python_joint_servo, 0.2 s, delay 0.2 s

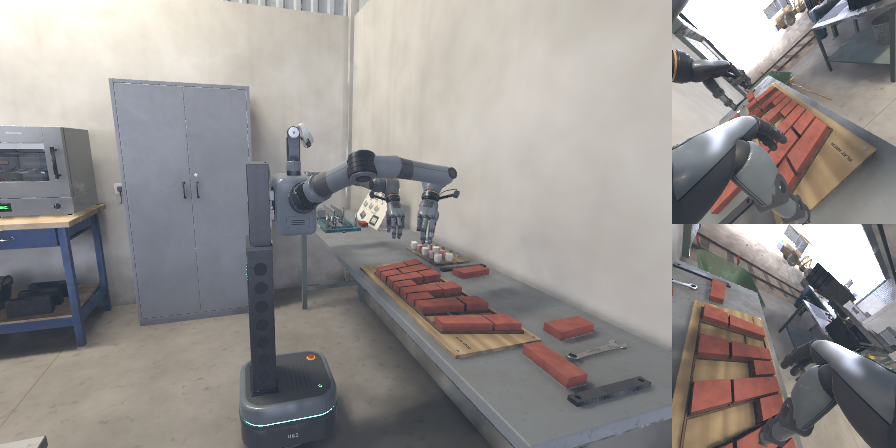R joints 114 86 -119 85 -88 111 -42, 479 -449 211, -2 -1 -100, -64 -77 2, 83, tips 17 -3 124, 28 96 125, 6 97 125, -13 40 67. L joints 90 33 -74 102 100 -52 -10, 458 -177 163, 0 -1 -100, 9 100 -1, 87, tips 17 5 124, 28 -98 125, 6 -99 124, -13 -40 67. Torso joints 631. Base. Camera -166 -1538 530, 25 94 -22, 97 -26 1
right.servo_j([1.997, 1.496, -2.076, 1.476, -1.539, 1.936, -0.733])
right.gripper.move(0.083)
right.move_thumb(0.017, -0.003, 0.124)
right.move_index(0.028, 0.096, 0.125)
right.move_middle(0.006, 0.097, 0.125)
right.move_ring(-0.013, 0.040, 0.067)
left.servo_j([1.576, 0.576, -1.290, 1.789, 1.752, -0.900, -0.170])
left.gripper.move(0.087)
left.move_thumb(0.017, 0.005, 0.124)
left.move_index(0.028, -0.098, 0.125)
left.move_middle(0.006, -0.099, 0.124)
left.move_ring(-0.013, -0.040, 0.067)
torso.move(0.631)
base.move(0.000, 0.000, 0.000)

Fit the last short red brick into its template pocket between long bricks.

right.servo_j([1.999, 1.498, -2.076, 1.476, -1.541, 1.937, -0.734])
right.move_ring(-0.013, 0.041, 0.066)
left.servo_j([1.536, 0.950, -1.370, 2.101, 1.451, -0.820, 0.371])
left.move_index(0.028, -0.099, 0.125)
left.move_ring(-0.013, -0.040, 0.066)
